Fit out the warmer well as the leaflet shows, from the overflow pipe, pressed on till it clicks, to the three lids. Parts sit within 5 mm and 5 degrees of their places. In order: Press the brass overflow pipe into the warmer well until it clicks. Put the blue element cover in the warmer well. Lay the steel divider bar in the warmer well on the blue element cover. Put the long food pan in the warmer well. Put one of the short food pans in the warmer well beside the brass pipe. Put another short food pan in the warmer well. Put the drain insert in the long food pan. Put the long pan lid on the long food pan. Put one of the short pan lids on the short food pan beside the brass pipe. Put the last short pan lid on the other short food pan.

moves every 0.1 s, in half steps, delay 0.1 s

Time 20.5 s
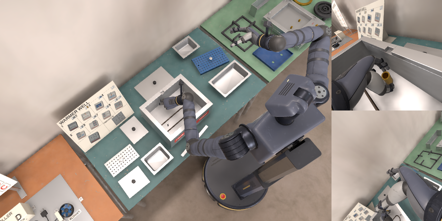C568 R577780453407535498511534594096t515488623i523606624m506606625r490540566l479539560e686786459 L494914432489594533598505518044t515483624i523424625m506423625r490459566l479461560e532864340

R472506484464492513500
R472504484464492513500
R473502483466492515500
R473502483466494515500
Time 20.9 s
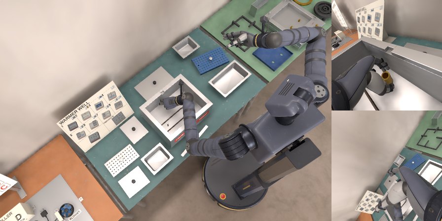C568 R571780449404524485501557582096t515488623i523606624m506606625r490540566l479539560e683790460 L494914432489594533598505518044t515483624i523424625m506423625r490459566l479461560e532864340

R475500484464494513500
R476496486464494513500
R477496488464496513500
R478494489464496513500e487512500
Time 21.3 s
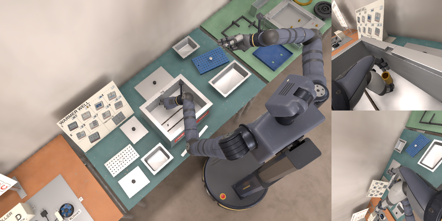C568 R565780446403509477492576564096t515488623i523606624m506606625r490540566l479539560e680795461 L494914432489594533598505518044t515483624i523424625m506423625r490459566l479461560e532864340

R478492489466496512500
R480490491466496512500
R481490492463498512500
R481488495463498512500
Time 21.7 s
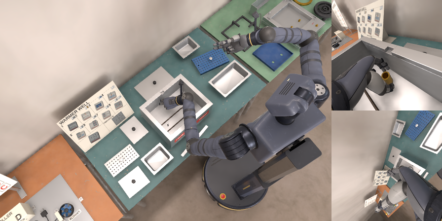C568 R561778444404496474484588545096t515488623i523606624m506606625r490540566l479539560e678797461 L494914432489594533598505518044t515483624i523424625m506423625r490459566l479461560e532863340

R482488497464498513500
R483488498464498513500
R486486498463498512500
R486484501463498512500
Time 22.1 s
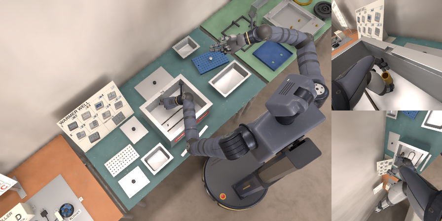C568 R557774443405478476474595516096t515488623i523606624m506606625r490540566l479539560e674803461 L494914432489594533598505518044t515483624i523424625m506423625r490459566l479461560e532863340

R487484503463500512500
R485486504463500512500
R488486507465500510500
R489484509465498510500
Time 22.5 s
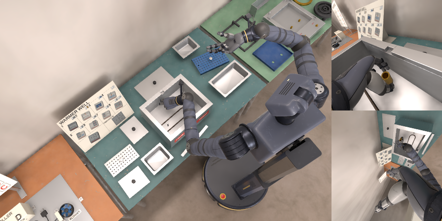C568 R554771444407467483467594493096t515488623i523606624m506606625r490540566l479539560e672806460 L494914432489594533598505518044t515483624i523424625m506423625r490459566l479461560e532863340

R489484512463500512500
R490484513462500510500
R490484516462500510500
R491486518465500510500
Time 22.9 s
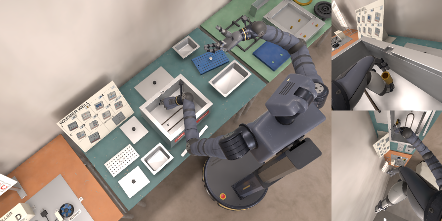C568 R552767447410456493461586468096t515488623i523606624m506606625r490540566l479539560e669811460 L494914432489594533598505518044t515483624i523424625m506423625r490459566l479461560e532863340

R492488519465500510500
R494488521465500510500
R493488523462502510500
R494488525462502510500
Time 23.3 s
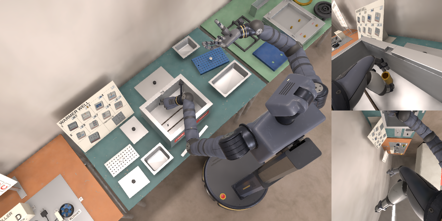C568 R550763452414449508454569444096t515488623i523606624m506606625r490540566l479539560e666816458 L494914432489594533598505518044t515483624i523424625m506423625r490459566l479461560e532863340

R494490528463502509500
R495492529465500510500
R497492531465500510500
R497496531463502509500
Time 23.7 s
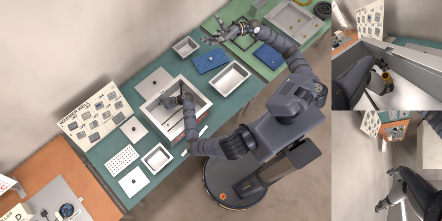C568 R549761458417448521450551430096t515488623i523606624m506606625r490540566l479539560e664819457 L494914432489594533598505518044t515483624i523424625m506423625r490459566l479461560e532863340

R498496532463502509500
R498498535465502510500
R499500537463502512500
R499500537462502510500
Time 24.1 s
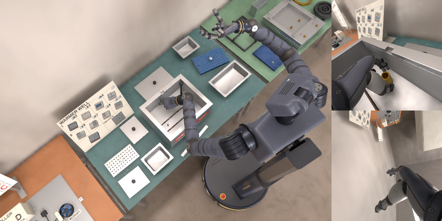C568 R549761467422450537447523419096t515488623i523606624m506606625r490540566l479539560e662824455 L494914432489594533598505518044t515483624i523424625m506423625r490459566l479461560e532863340

R499504537463502509500
R501506540465502510500
R503508542465502510500
R503510542463504509500
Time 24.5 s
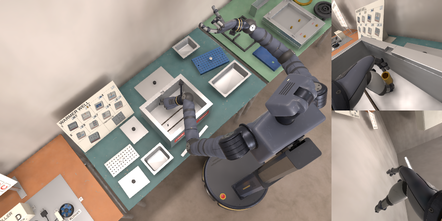C568 R549762476425457551445496417096t515488623i523606624m506606625r490540566l479539560e660827454 L494914432489594533598505518044t515483624i523424625m506423625r490459566l479461560e532863340

R503512542463504509500
R503514542465502510500
R502516544465502510500
R502520544463504509500
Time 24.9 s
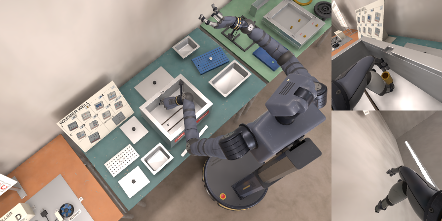C568 R550765486429467562445471422096t515488623i523606624m506606625r490540566l479539560e660829452 L494914432489594533598505518044t515483624i523424625m506423625r490459566l479461560e532863340

R504524543463504509500
R505524542465504510500
R507528543463504512500
R507528543463504512500
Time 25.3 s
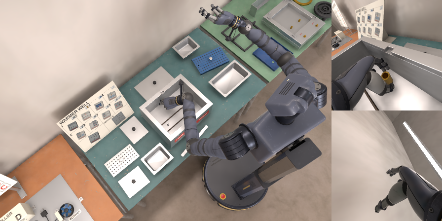C568 R550770496433481571446447435096t515488623i523606624m506606625r490540566l479539560e661830452 L494914432489594533598505518044t515483624i523424625m506423625r490459566l479461560e532863340

R507532543465504510500
R507532541466504509500
R504522525478504505500
hold
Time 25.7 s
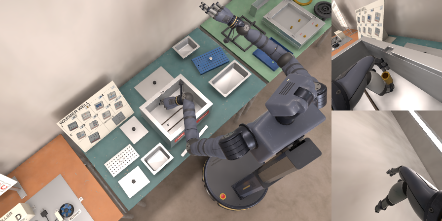C568 R552778505435495576449429452096t515488623i523606624m506606625r490540566l479539560e663830453 L494914432489594533598505518044t515483624i523424625m506423625r490459566l479461560e532863340

hold
hold
hold
hold
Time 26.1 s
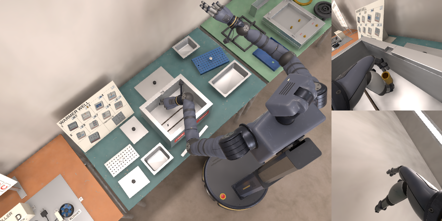C568 R552778505436496577449428453096t515488623i523606624m506606625r490540566l479539560e663829453 L494914432489594533598505518044t515483624i523424625m506423625r490459566l479461560e532863340

R504516517485502504500
R508534535471504508500e507502502
R510544541465504510500e507502502
R510546541463504512500
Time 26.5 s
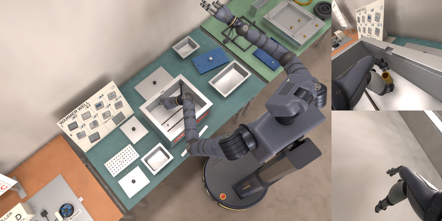C568 R553784510437506578451419467096t515488623i523606624m506606625r490540566l479539560e664829453 L494914432489594533598505518044t515483624i523424625m506423625r490459566l479461560e532864340

R511546540463506512500
R510552535465506510500
R512552534465508510500
R511554532465508510500
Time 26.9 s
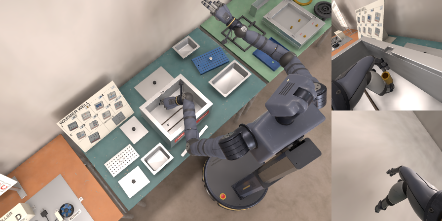C568 R555795519440522577458410492096t515488623i523606624m506606625r490540566l479539560e664831452 L494914432489594533598505518044t515483624i523424625m506423625r490459566l479461560e532863340

R511558532465508510500
R511560530465506510500
R514560527465508510500e506502501
R514562524465508510500e506502501
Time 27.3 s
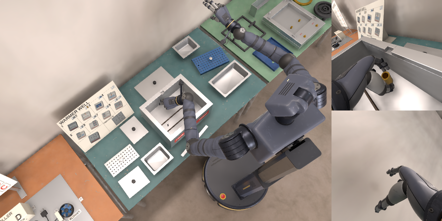C568 R558809525441537572465408519096t515488623i523606624m506606625r490540566l479539560e665833451 L494914432489594533598505518044t515483624i523424625m506423625r490459566l479461560e532864340

R514564524465508510500e502508496
R513566523463510509500e497512493
R514568517463510509500e499512493
R514570514465510510500e499512493
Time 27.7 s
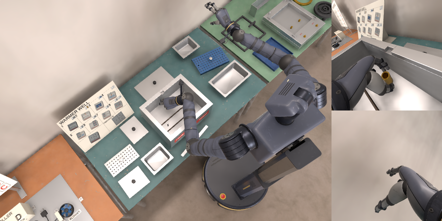C568 R561824529442551564474414545096t515488623i523606624m506606625r490540566l479539560e665835450 L494914432489594533598505518044t515483624i523424625m506423625r490459566l479461560e532864340

R516570513466510509500
R516572510466510509500
R516574507465512510500
R515574503463512509500
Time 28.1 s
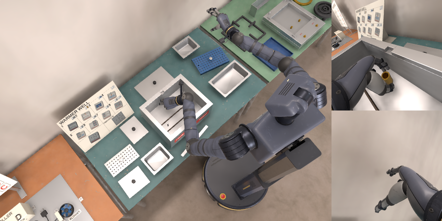C568 R564840531443562554485427567096t515488623i523606624m506606625r490540566l479539560e664838448 L494914432489594533598505518044t515483624i523424625m506423625r490459566l479461560e532864340

R517574502465512508500
R516574500466512509500e499510493
R516576495466512509500
R517578492465512508500
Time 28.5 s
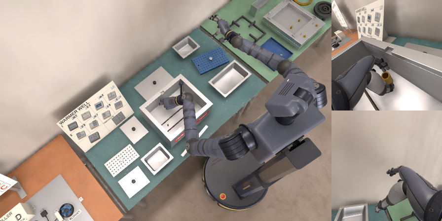C568 R568856531442570542495446584096t515488623i523606624m506606625r490540566l479539560e664841446 L494914432489594533598505518044t515483624i523424625m506423625r490459566l479461560e532864340

R517576489465514508500
R517576486465514508500
R514568486469512507500
R514558486474510506500
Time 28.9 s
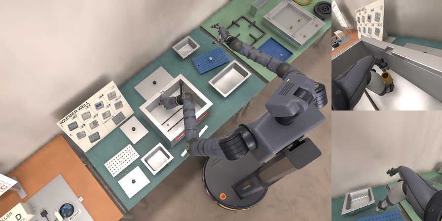C568 R571872528441576529507469595096t515488623i523606624m506606625r490540566l479539560e663845443 L494914432489594533598505518044t515483624i523424625m506423625r490459566l479461560e532864340

R511548486477510503500e502506496
R510542487481508502500e500504497
R510540487481508502500
R509540485481508502500
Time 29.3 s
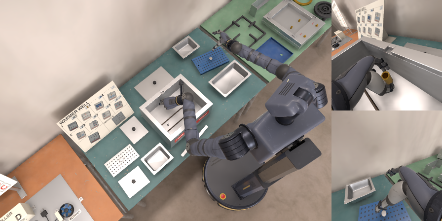C568 R573882525441578521513484598096t515488623i523606624m506606625r490540566l479539560e663846442 L494914432489594533598505518044t515483624i523424625m506423625r490459566l479461560e532864340

R509540485483508504500 L500500500
R510538487483508504500
R507524492
R503508497
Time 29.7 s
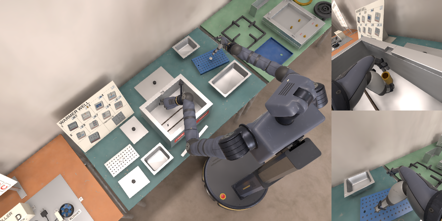C568 R575890522440579515519496598096t515488623i523606624m506606625r490540566l479539560e663848440 L494914432489594533598505518044t515483624i523424625m506423625r490459566l479461560e532864340

hold
hold
R500506500499492496500t500508501i500489501m500492500 L500482500
R498512501497482490500t500512501i500485501m500488500 L499460496502502499500
R500518503496476485500t500512501i501487500m500488500 L498444476504508499500
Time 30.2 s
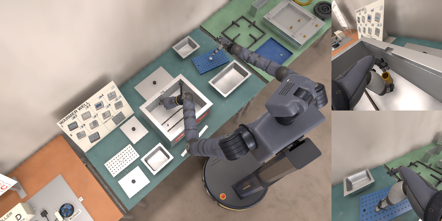C568 R575891522441580513517496599096t515490624i523602625m506604625r490540566l479539560e663848440 L494912432489594533598505518044t515483624i523424625m506423625r490459566l479461560e531864340

R500520503497472484500t500512500i501489500m500488500 L494438451509514498500
R498520501496470483500t500513500i500488500m500488500 L490438431513520494500
R498518501496470483500t500512500i500489500m500488500 L487438418516524495500e452472377
R497516500497474487500t500510500i500495500m500490500 L487442410516526495500e449456367
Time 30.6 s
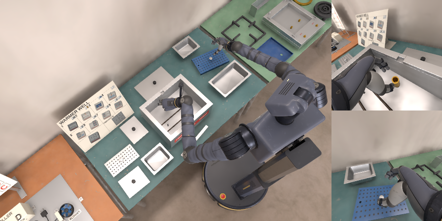C568 R575895522449586500496498600064t515507624i524584625m506587625r490540566l479539560e661843445 L493900423494592539600502509044t515483624i523424625m506423625r490459566l479461560e526863325

R498514501498480488500t500504500i500497500m500495500 L483446409516526495500e453440363
R500508503t500503500m500497500 L483452409518526493500e458420359
Ri500497500m500498500l500501499 L483456409518526493500
R502500499500498500500t500509499i499494500m500494499r500501498l500500498 L483464416516524495500
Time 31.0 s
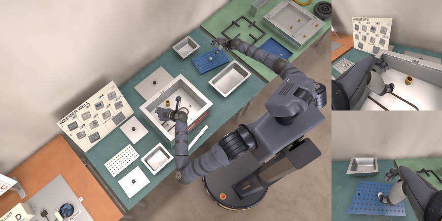C568 R575899522457590492482500598047t515515624i524577625m506578625r490540566l479539560e657839447 L490887402508585552599498488044t515483624i523424625m506423625r490459566l479461560e514844289

Rt500501500i500501500m501500500r500501500l500500499 L484470423515520496500e470380406
Ri500502500r500500501 L486474432512520496500e478382422
Rl500500501 L487476436512520496500e500406433
Rt500498500m500501500 L487480436512518496500e522438438
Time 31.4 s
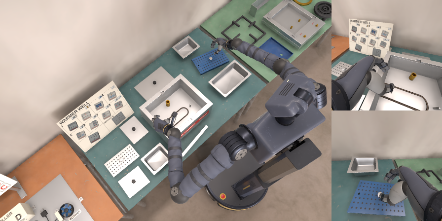C568 R575898522457590491481500598044t515518624i524577625m507577625r490540566l478539559e658839447 L487880386519579558596497472044t515483624i523424625m506423625r490459566l479461560e511821271

L487484439509516495500e527452447
L488486450507512497500e521462462
L488490463506510498500e512468477
L492494471506508498500e506468485
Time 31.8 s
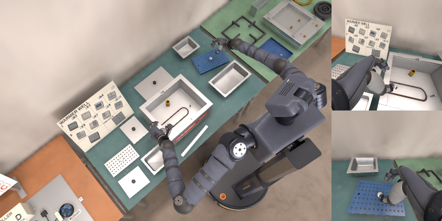C568 R575898522457590492481500598046t515516624i524577625m507577625r490540566l478539560e658839447 L485876375527574561592497462044t515483624i523424625m506423625r490459566l479461560e515813263

L493494472506508498500e507470484
R500500500 L493494472504508499500e513484484
L492494471504506499500e522502482
L492494468504506499500e528510480
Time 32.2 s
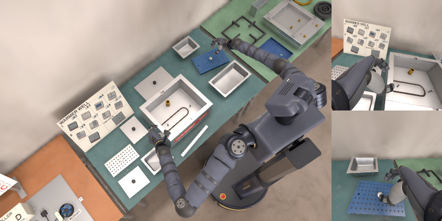C568 R575898522457590491481500598046t515516624i524577625m507577625r490540566l478539560e658838447 L483875369532572562590498457044t515483624i523424625m506423625r490459566l479461560e518809259

L492492468506508498500e532516479
L491492466506510498500e541532480
L491492466506510498500e550554483
L492490468507510499500e555566489
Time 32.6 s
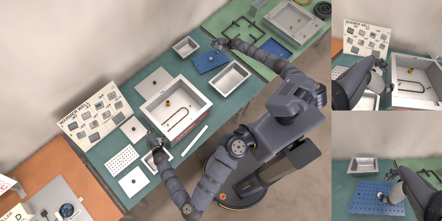C568 R575898522457590491481500598046t515516624i524577625m507577625r490540566l478539560e658839447 L481873362536569563587498452044t515483624i523424625m506423625r490459566l479461560e527816255

L494490467507512499500e550564495
L494492467506510498500e544558503
L495494471506508498500e533548506
L496498483504506499500e519530505
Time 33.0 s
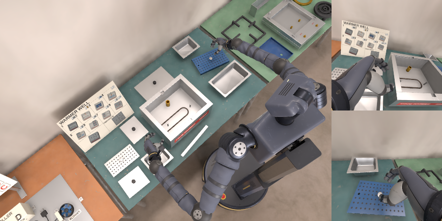C568 R575898522457590491481500598046t515516624i524577625m507577625r490540566l478539560e658839447 L480871355541566563584500446044t515483624i523424625m506423625r490459566l479461560e535826255

L498500491e505512503
Le501502502
hold
L500500500
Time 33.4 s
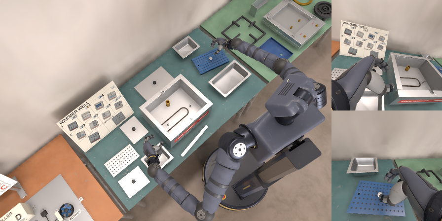C568 R575898522457590492481500598046t515516624i524577625m507577625r490540566l478539560e658839447 L480871353543564563583500444044t515483624i523424625m506423625r490459566l479461560e537830255

hold
R500502500 L500502500
R500512500e503508503 L500512500e500512500
R500528500e503526503 L500528500e499528498
R500542500e501542502 L500540500e500542500
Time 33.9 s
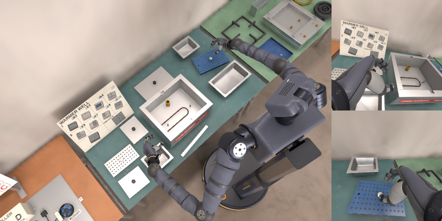C568 R575899522457590491481500598046t515516624i524577625m507577625r490540566l478539560e658839447 L480872353543564563583500444044t515483624i523424625m506423625r490459566l479461560e537831256

R500546500e500546500 L500546500e500546500
R500542500e503544500 L500542500e500544500
R500530500e503532500 L500530500e499532498
R501512502
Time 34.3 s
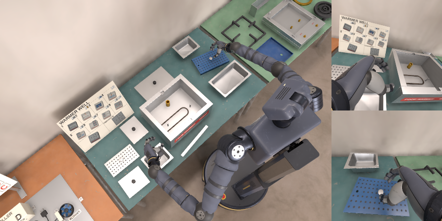C568 R575910522457590491481500598046t515516624i524577625m507577625r490540566l478539560e658850448 L480882353543564563583500444044t515483624i523424625m506423625r490459566l479461560e537842255

hold
R502500499
hold
hold
